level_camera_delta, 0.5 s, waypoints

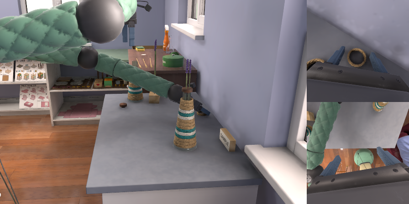R -104 161 1229, 0 100 0, 31 0 -95, 110. L 265 553 1449, 72 57 40, 48 0 -88, 76. Base. Camera 574, 0 33 94, 100 0 0

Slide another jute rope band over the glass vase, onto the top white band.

R499500500 L499503500500501500471 B500500500
